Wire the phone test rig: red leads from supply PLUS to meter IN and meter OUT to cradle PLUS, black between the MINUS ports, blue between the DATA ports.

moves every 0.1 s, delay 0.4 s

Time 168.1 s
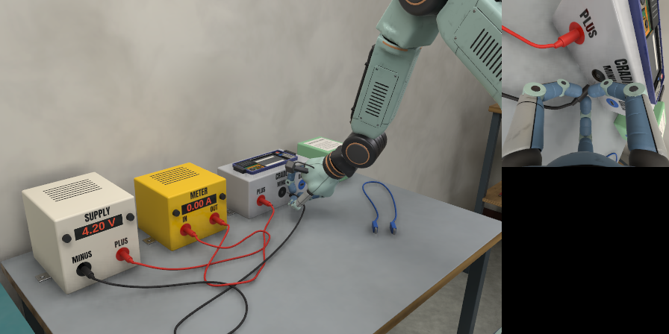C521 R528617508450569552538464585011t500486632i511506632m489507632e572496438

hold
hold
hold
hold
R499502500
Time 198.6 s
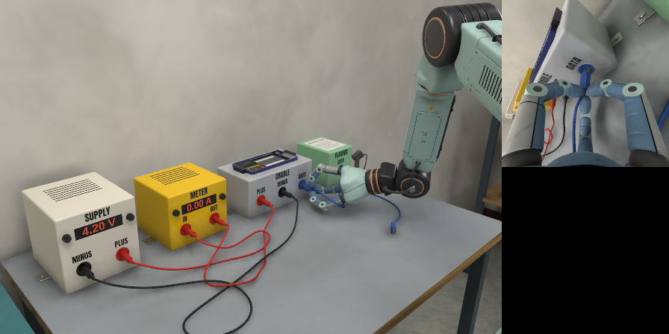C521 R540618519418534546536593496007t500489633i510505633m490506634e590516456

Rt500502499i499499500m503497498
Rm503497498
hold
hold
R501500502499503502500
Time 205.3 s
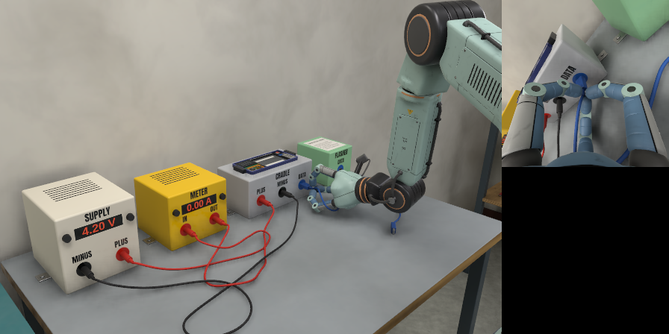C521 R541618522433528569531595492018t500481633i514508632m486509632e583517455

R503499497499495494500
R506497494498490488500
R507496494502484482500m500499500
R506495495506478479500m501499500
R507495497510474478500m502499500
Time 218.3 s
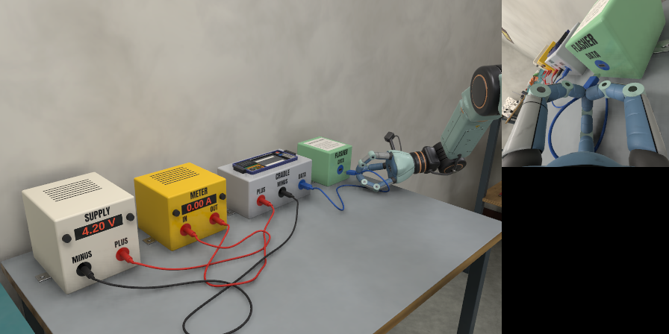C521 R574616544402517495514595528003t500491634i509505628m494507634e629546484

R499499503
R497499505499500500500
R496499506499500501500
R496499506
hold
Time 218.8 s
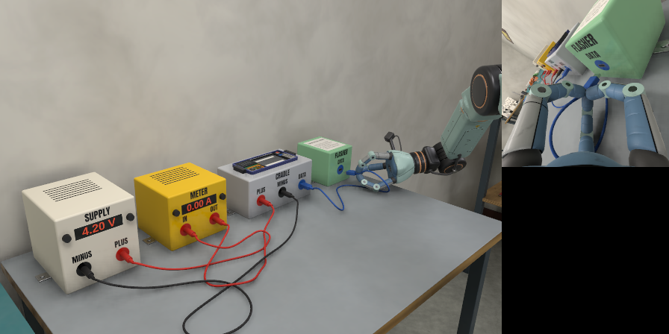C521 R573616544402517495515595529003t500491634i509505629m494507635e629546484

R499500501
hold
hold
hold
hold
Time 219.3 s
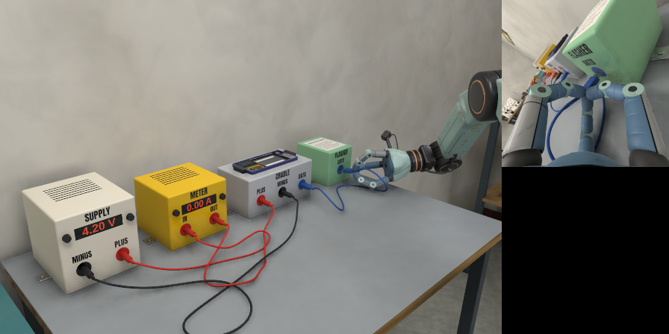C521 R572615546401516495514595528003t500491634i509505629m494507635e628549484

R499499501
R498499501
R498500501
R499501501
R499501501
R498500501
R498500501
R498500502t500507495i499500500m509491492
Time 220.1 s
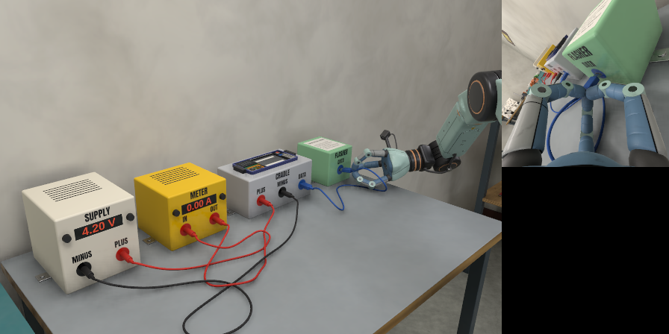C521 R571615547401516495514595528003t500491634i509505629m494507635e628550484

R498500502t500508494i498499499m510490491
R497501502i497499499m511490490
R497501502t500509494i497498499m512489490
hold
hold
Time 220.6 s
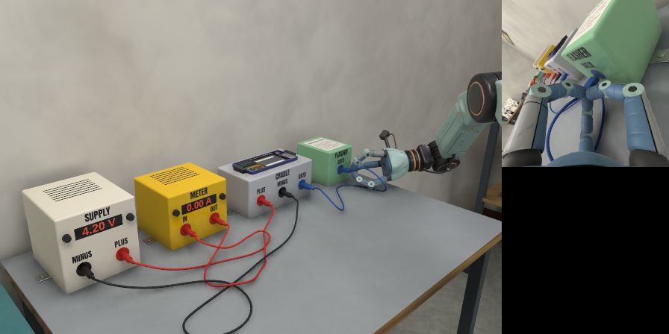C521 R571615547401516495514595528003t500491634i509505629m494507635e627550484

R497500502
hold
hold
R498501503499504499500
R498502503498508499500
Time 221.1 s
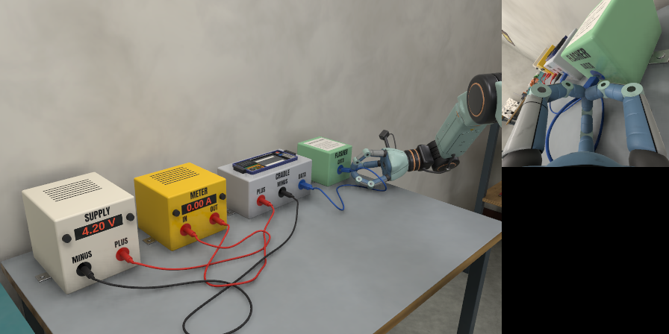C521 R571615548401516495514595528002t500491634i508504628m494507635e627551484

R498502502497511498500
R497503501496514497500
R496503501496517496500
R496504501495518496500
R496504500494518496500
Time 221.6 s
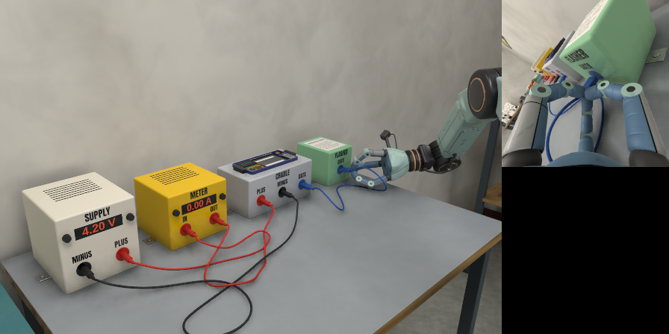C521 R571615548401516500516595525002t500491634i508504629m494507635e627547484

R496504501494518497500
R496503501495518497500
R496503501494518497500
R496502500494518498500t500507496i500501500m507487492
R496502501495519499500t500505498i501502501m504488494
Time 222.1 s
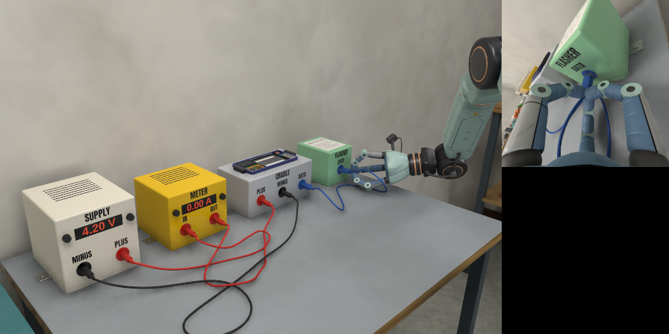C521 R571616548408523530527596509002t500492633i508504629m496510635e623529481

R496502501496518501500
R497502500496516502500
R497502501497513501500
R497502501498510500500
R497502501499506500500
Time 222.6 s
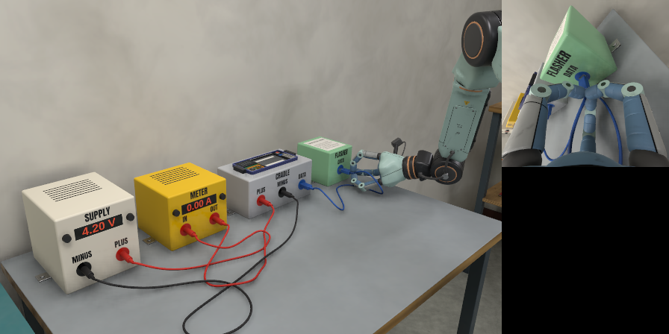C521 R571617548421529555530595492003t500492632i509504629m499511634e617520478

R497502502499502500500
hold
hold
hold
R497501503
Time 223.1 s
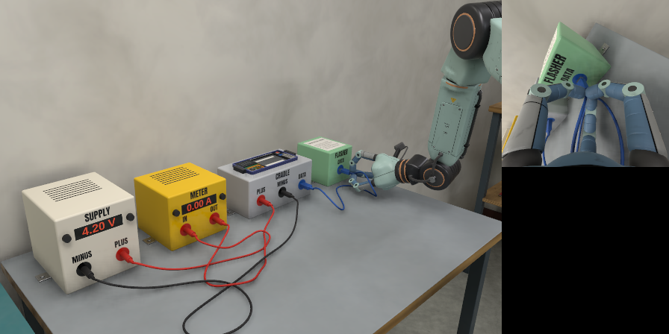C521 R571617548434530569525595483004t500492632i509504629m499511634e611517476

R496501503
R495501503
R495501504
R495501505
R494501506m502487495
R493501506
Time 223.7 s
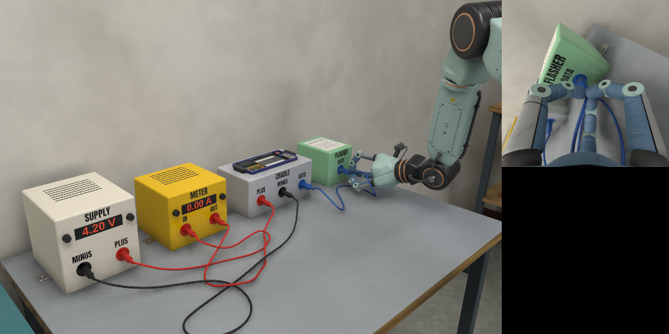C521 R571617548434530569524595482004t500492632i510504629m499512634e611517476

R493501506
R494501506
R494501506
hold
hold
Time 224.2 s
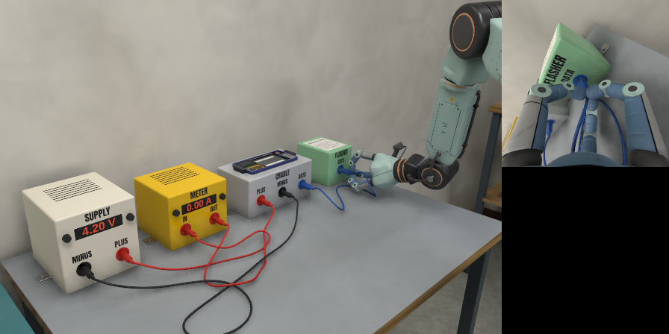C521 R570617548434530569524595482004t500493630i510504629m500513633e610517476

R494501506
R493501507
R493501507
R493501507
R493502507
R494502507
hold
